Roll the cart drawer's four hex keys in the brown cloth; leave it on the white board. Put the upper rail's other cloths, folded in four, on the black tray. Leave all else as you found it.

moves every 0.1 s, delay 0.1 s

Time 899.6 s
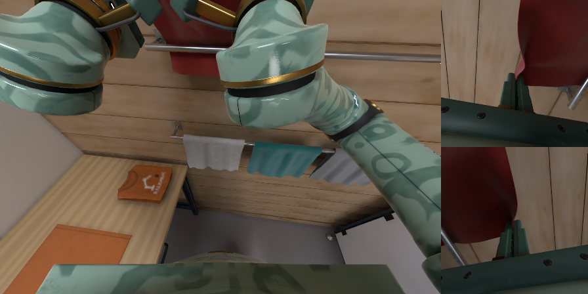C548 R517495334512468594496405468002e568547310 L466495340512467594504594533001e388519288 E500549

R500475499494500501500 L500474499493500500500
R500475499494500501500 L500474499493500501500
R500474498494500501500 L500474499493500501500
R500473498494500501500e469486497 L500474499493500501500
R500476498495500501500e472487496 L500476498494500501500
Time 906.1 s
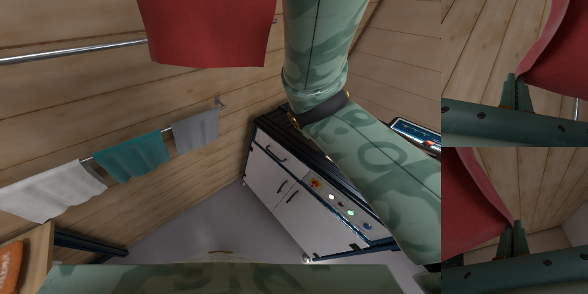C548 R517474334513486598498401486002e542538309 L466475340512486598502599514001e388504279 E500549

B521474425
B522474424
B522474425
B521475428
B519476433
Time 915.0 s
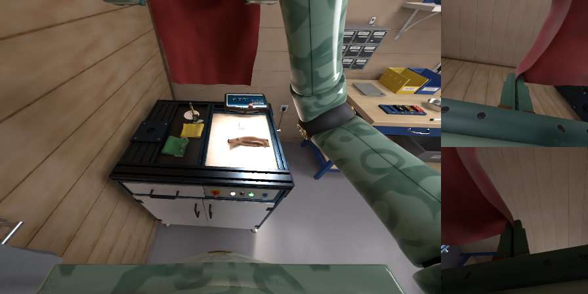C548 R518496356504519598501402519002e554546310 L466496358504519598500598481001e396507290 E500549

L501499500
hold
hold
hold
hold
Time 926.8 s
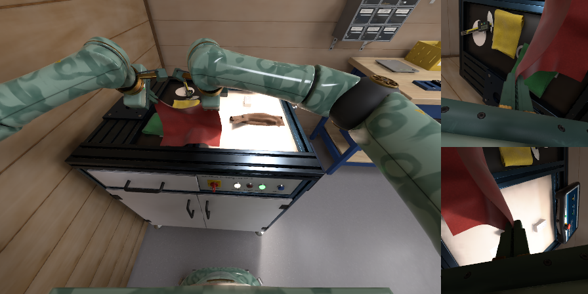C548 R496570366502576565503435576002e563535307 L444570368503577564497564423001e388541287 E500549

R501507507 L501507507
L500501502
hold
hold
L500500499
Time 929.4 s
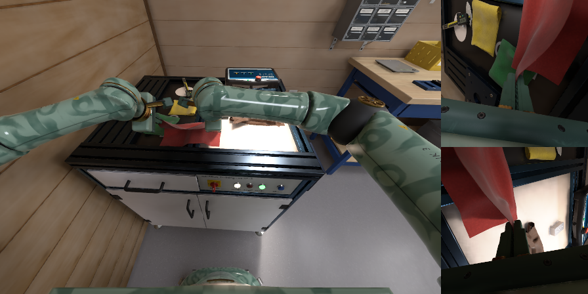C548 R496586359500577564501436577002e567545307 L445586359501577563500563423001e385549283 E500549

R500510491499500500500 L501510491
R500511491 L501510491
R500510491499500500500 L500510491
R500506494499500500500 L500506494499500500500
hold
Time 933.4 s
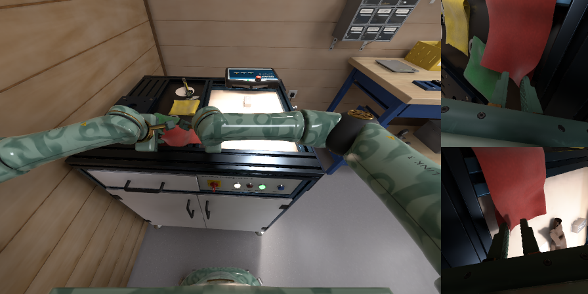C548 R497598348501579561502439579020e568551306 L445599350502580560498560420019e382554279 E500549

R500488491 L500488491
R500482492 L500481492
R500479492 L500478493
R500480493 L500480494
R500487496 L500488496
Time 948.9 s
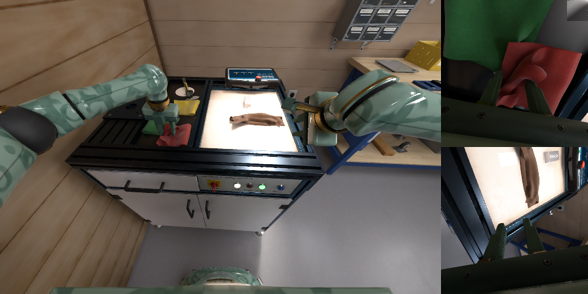C548 R557571333504576565505435576029e624538276 L448601360493600502600507497038e408545300 E500549

L501486499500503499500
L503491500500509499500
L505496501499514499503
L505498500499516500503
L505497500499517500500
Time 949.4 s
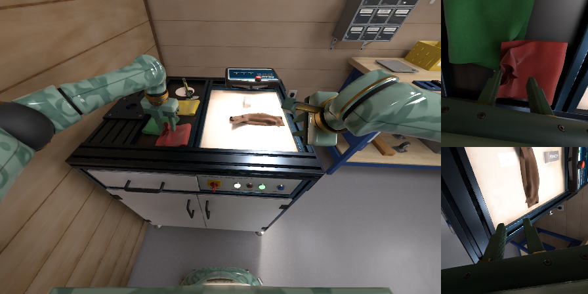C548 R557571333504576565505435576029e624538276 L450596360496600502598505480041e408543301 E500549

L506497500499517499500
L506498500499517499500
L505498500500517500500
L505497500500517500503
L506498500499517499500
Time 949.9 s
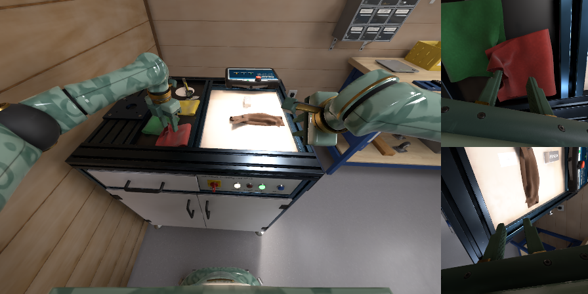C548 R557571333504576565505435576029e624538276 L453595360497600503586504449044e410544301 E500549

L506498500499517499500
L505498500499517500500
L505498500500516500500
L505499500500516500500
L504499500500517500503
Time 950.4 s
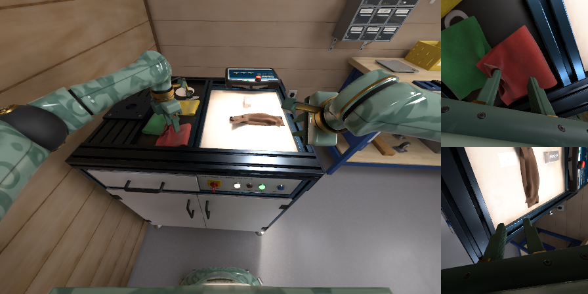C548 R557571333504576565505435576029e624538276 L456595361498600502568502427044e412545302 E500549

L504500500500517500503
L504501500500517500500
L504501500500516500500
L504500499500516500500
L504500499500517500500
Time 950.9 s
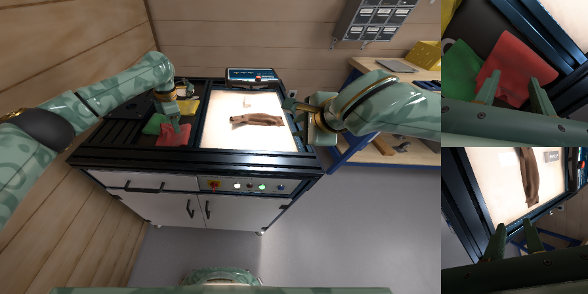C548 R557571333504576565505435576029e624538276 L458595361499600502538502407047e414547303 E500549

L504500500500517500500
L503501500500517500500
L504501499500517500503
L504500499500516500500
L504500500500515500500
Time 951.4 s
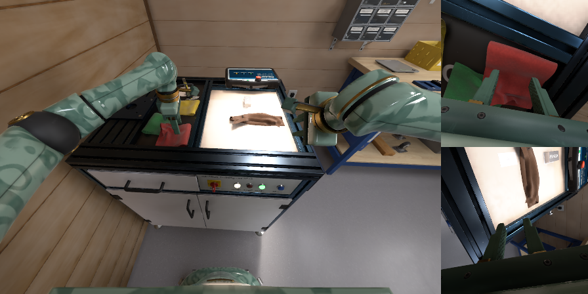C548 R557571333504576565505435576029e624538276 L460595361500600502505502400050e416549303 E500549

L502500500500510500500
hold
hold
hold
hold
L491492499502500500500
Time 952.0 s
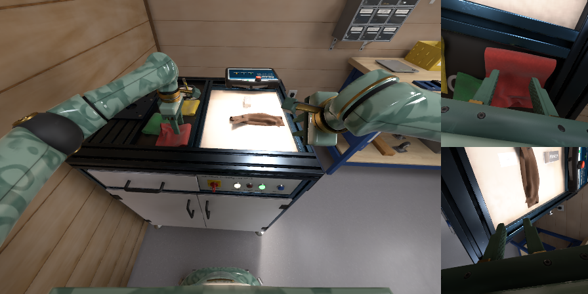C548 R557571333504576565505435576029e624538276 L461596361500600502494502400050e417550303 E500549

L482484499504500500503
L478481499504500500500
L478481499504500500500
L478482499504500500500
L478482499504500500500
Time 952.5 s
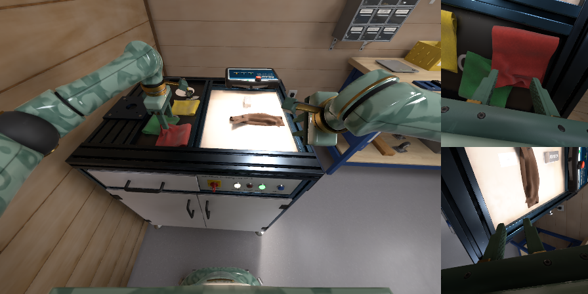C548 R557571333504576565505435576029e624538276 L451587361500600509494509401053e408547300 E500549

L479481499504500499500
L479481499504500499503
L478482499503500500500
L480483499503499500500
L488489500
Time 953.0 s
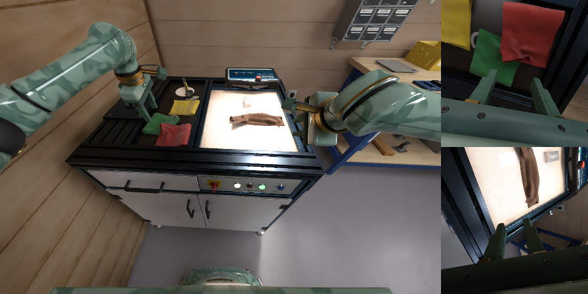C548 R557571333504576565505435576029e624538276 L439577361501599516494516402056e398543295 E500549

L496496500501500500500
hold
L500500499
hold
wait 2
L504511503497495500490
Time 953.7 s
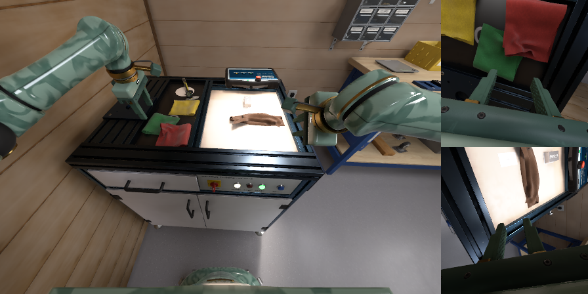C548 R557571333504576565505435576029e624538276 L437576361501598518494518402056e396542294 E500549

L507522506493489500481
L508526507492487500500
L508526507493487499491
L508526506493487499500
L508525505494488499500
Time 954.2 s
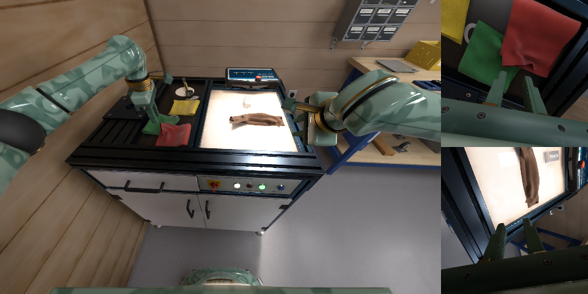C548 R557571333504576565505435576029e624538276 L441588364500600505515505401028e404545298 E500549

L505519503497493500500
L502514501
L501512500500500500500
L500513500
L500513500
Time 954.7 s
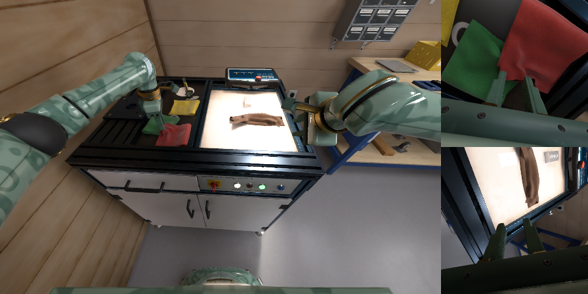C548 R557571333504576565505435576029e624538276 L443598366500600500523500403028e410549301 E500549

L500512500
L500508499
L500505499
L500504500
L500504500
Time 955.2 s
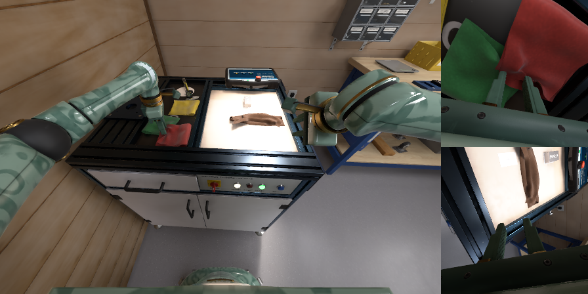C548 R557571333504576565505435576029e624538276 L443603366500600500523500403028e411552300 E500549

hold
hold
hold
L500496499
L500492499
L500490500
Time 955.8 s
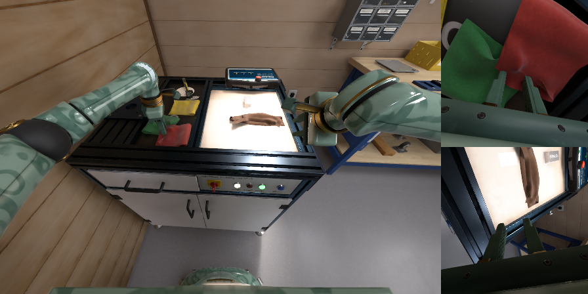C548 R557571333504576564505435576029e624538276 L443603365500600500523500403028e411552300 E500549

L500490500
L500490500
L500490499
L500490499
L499488499501501500509
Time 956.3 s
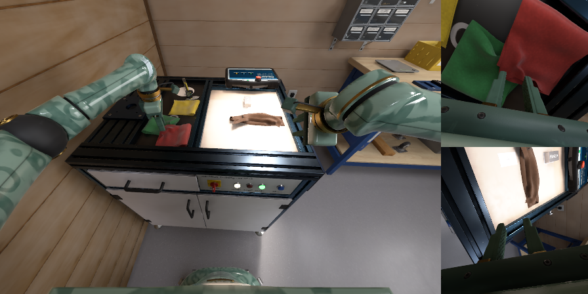C548 R557571333504576565505435576029e624538276 L443598365500600500523500403028e410549301 E500549

L496481497503505500500
L493473494506510500517
L491470492507513501500
L491470491507513501509
L492470492507513501500
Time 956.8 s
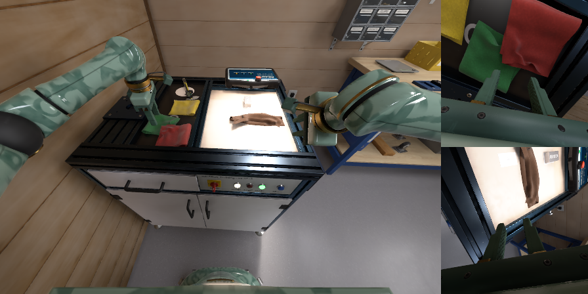C548 R557571333504576565505435576029e624538276 L440585363499600510508510401056e403545298 E500549

L492472493507512500500
L495482495504507500500
hold
hold
hold
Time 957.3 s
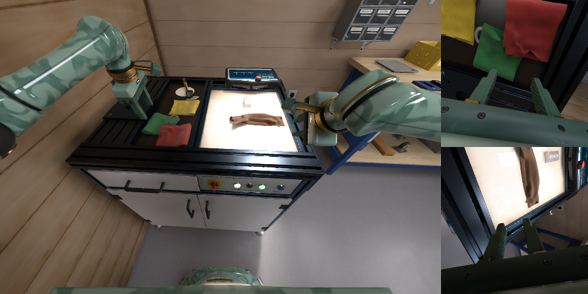C548 R557571333504576565505435576029e624538276 L437575361501598518494518402056e396542294 E500549

R499492498501500500521 L502490492504500500513
R499484498501500500540 L504480485509500500527
R498481497501500500529 L504477482510500499500
R498481498501500500521 L505477482510500499513
R499481499501500500500 L505477482510500499500
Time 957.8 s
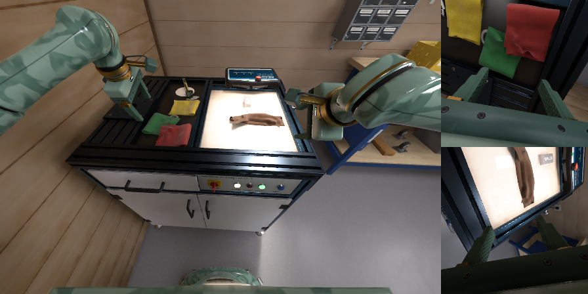C548 R556564332504575566505434575084e623535277 L439568355502595530494530405096e391540290 E500549

R499481498501500500520 L505477482510500499514
R499481498502500500500 L505477482510500499500
R499483498 L504478484509500499500
R499490499 L502486490
L501495496501500500500
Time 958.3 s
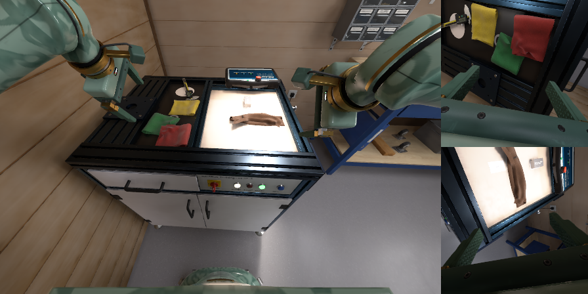C548 R556555331504574567505433574110e623529277 L441556346503588547495547412110e384536284 E500549

R500499500
L500500500
hold
hold
hold
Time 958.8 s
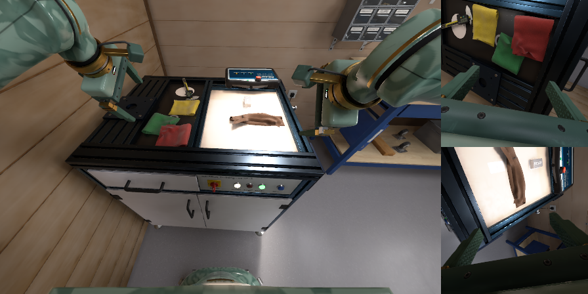C548 R556554331504574567505433574110e623529277 L441556345503588547495547412110e383536283 E500549

hold
hold
hold
hold
hold
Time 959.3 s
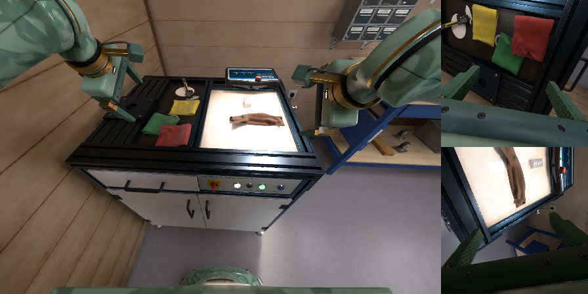C548 R556554331504574567505433574110e623529277 L441556345503588547495547412110e383536283 E500549

hold
hold
hold
hold
hold
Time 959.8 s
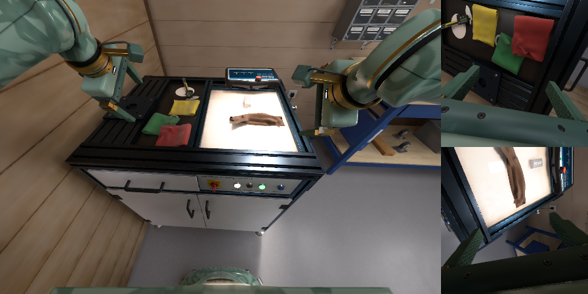C548 R556554331504574567505433574110e623529277 L441556345503588547495547412110e383536283 E500549

done
